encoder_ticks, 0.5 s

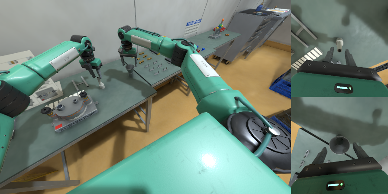R joints 90 27 -85 57 87 -94 66, 770 -250 110, 0 0 -100, 59 80 0, 88. L joints 91 4 -87 51 -91 92 11, 742 -1 110, 0 0 -100, -59 -80 0, 38. Torso joints 578. Base. Camera 124 -38 524, 56 -30 -77, -48 -88 0
3070,2357,1079,2698,3039,980,2802,88,3082,2092,1053,2629,1010,3100,2170,38,578,0,0,2048

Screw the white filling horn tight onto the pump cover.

3070,2358,1079,2698,3039,980,2803,88,3036,2093,1033,2630,989,3052,2171,38,578,0,0,2048
